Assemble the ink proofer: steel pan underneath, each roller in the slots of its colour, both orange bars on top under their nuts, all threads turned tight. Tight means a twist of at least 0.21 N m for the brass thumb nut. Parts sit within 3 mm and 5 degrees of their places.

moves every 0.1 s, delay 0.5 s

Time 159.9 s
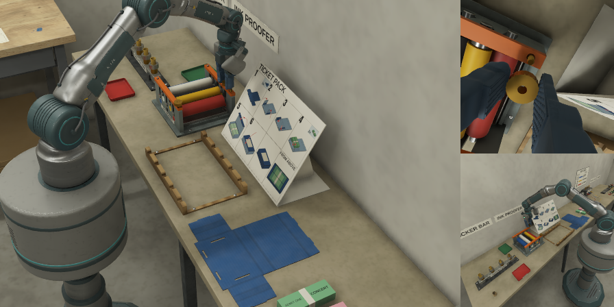C538 R498796724500600499555500416028e440690662

R499504498
R499505498
R499505499
R499505499
hold
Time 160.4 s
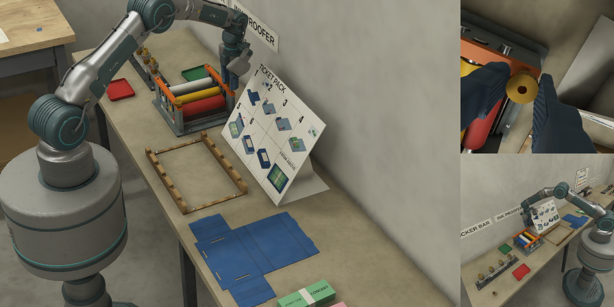C538 R502799726500600500554500416028e442695663

hold
R499499498500509500500
R497499497500520500500
R496499497501534500500
R494499497500545500500
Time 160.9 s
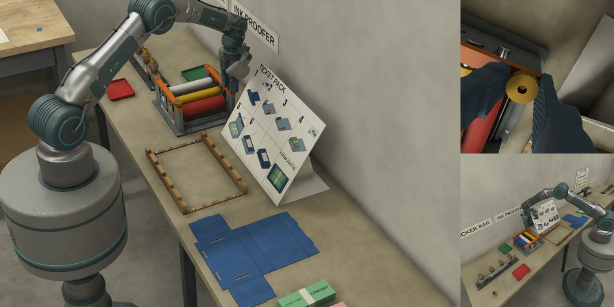C538 R502802726500600500554500416028e442696664

R493499498500552500500
R493499499501556501500
R493499501501557501500
R494499502500557500500
R495499503500557500500
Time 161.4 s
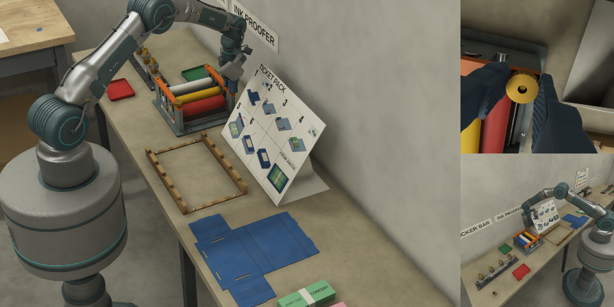C538 R500802726501600500510500400028e442694664

R496499504501557500500
R497499505501557500500
R498499506501557500500
R499499506501556499500
R501499506501556499500
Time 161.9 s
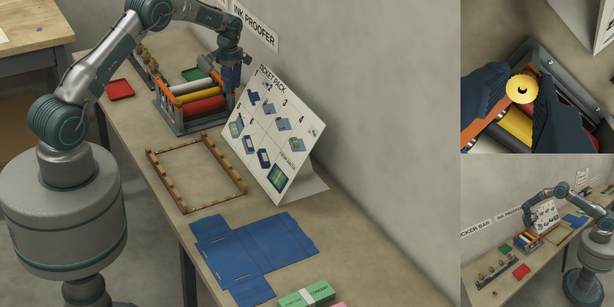C538 R497802727501600499425500434028e440694664

R503499505501557499500
R504499504500557499500
R505499503500557499500
R506499502500555499500
R505499501500545499500
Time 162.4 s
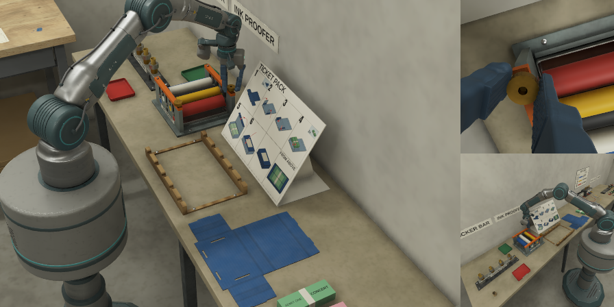C538 R497802730500600500406500533027e440696666

R504499500500533499500
R503499499500518499500
R501499499500506499500
R501499499500501499500
hold
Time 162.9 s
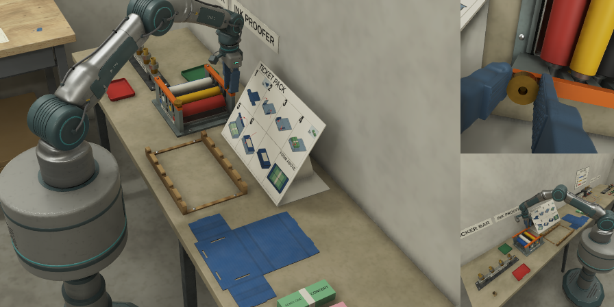C538 R499803733499600500481500598027e442699667

R500499499500498499510
R499498501500490499500
R497497502500479500500
R494497500500465500500
R492497497500454500500
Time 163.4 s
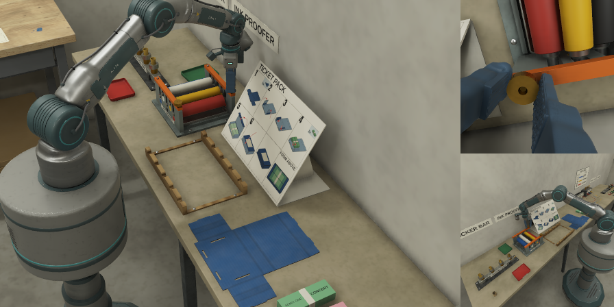C538 R500803733500600500504500600027e442700667

R492498494500448500500
R493498492500445500500
R495498491500443500500
R496498491500443501500
R498498490500443501500
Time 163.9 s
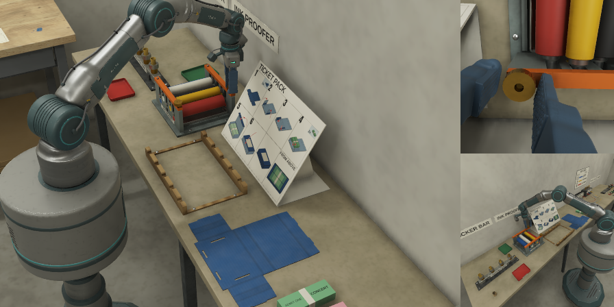C538 R498802733500600500457500590037e441699667

R499499489500443500500
R501499490500443500500
R503498491500444500500
R505498492500444501500
R506498492500443500500
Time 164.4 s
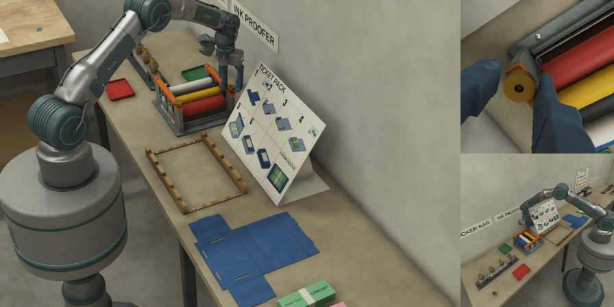C538 R496802730500600500402500518037e439694665

R507499494500443500500
R507498496500443500500
R508499498499443500500
R508498500500446500500
R505499501500455500500
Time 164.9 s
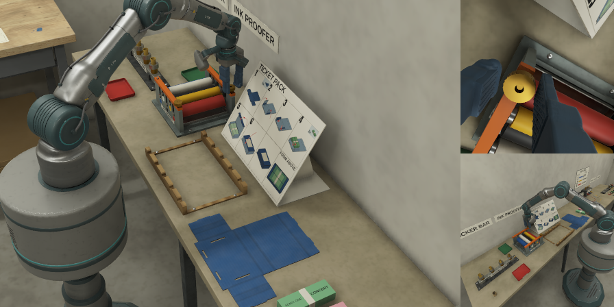C538 R498802726500600500436500423037e441692663

R503499502500466499500
R501498501500481499500
R500498500
hold
hold
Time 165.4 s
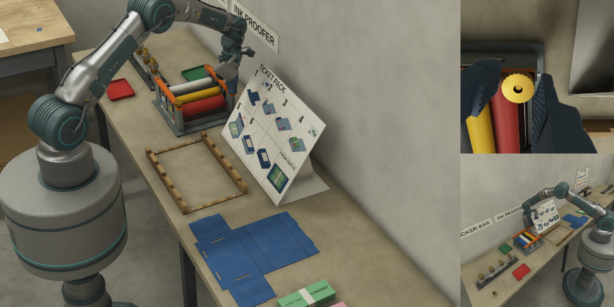C538 R502802725499600500533500406037e443695663

R498499498500510500484
R496499498500521500500
R494498498501534500500
R494498497501545500500
R493498498500552500500
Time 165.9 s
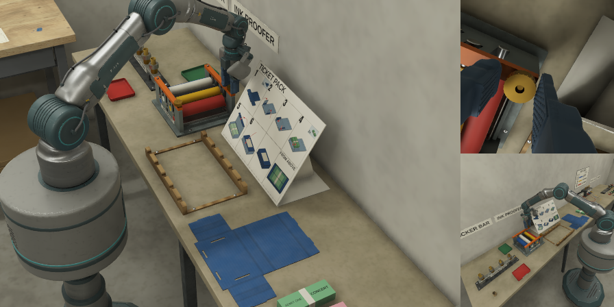C538 R503802726500600500554500416037e443696664

R492498499500556500500
R493498501501557500490
R493498502501557500500
R494498503501557500500
R495498504501557500500
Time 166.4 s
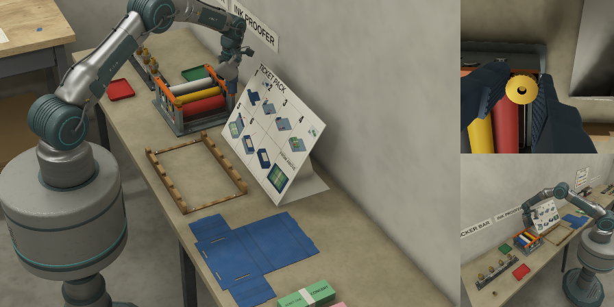C538 R500802726500600500500500400029e441694664

R497498505501557500500
R498498505501557500500
R500498505501556499500
R502498505501556499500
R503498505501557499500
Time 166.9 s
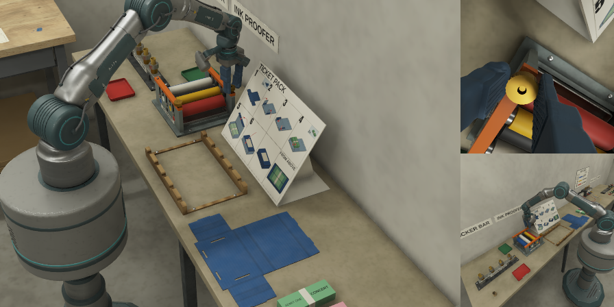C538 R497803727500600499413500452028e440694665

R504498504500557499500
R505498503500557499500
R506498502500555499500
R506498500500545499500
R504498499500533499500
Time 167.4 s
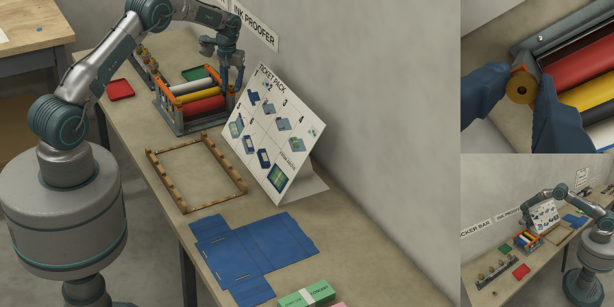C538 R497803731499600500421499561028e440697666

R502498498499518499500
R501498498499507499500
hold
hold
R499498500500489500510
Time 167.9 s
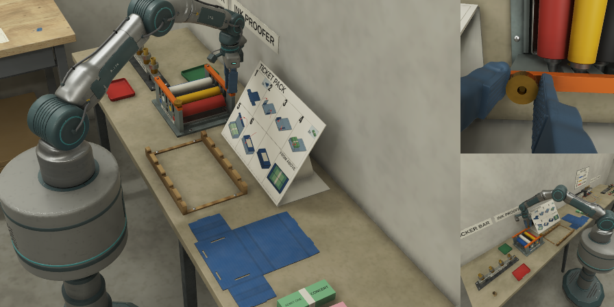C538 R500803733499600501493499600028e442699667

R497498501500478500508
R495498501500465499500
R494498499500454499500
R492498495500447500500
R492497492500444500500
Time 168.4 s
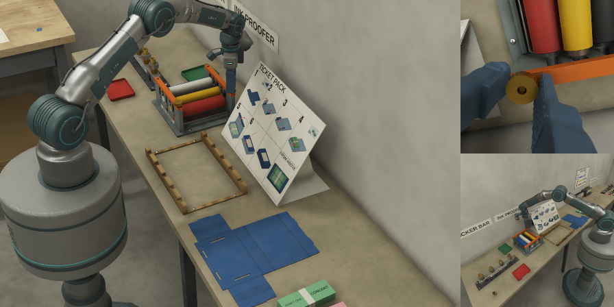C538 R500803733500600500503500600028e442700667

R493498491500443500500
R495499491500443500500
R498499490499443501500
R500499489499443501500
R502499490500443500500
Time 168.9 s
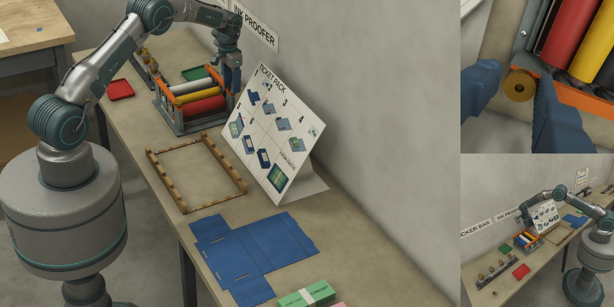C538 R497802732501600500425500566037e440696667

R503498490500443500500
R504498492500443500500
R506498493500444500500
R507498494500444500500
R508498495500443500500
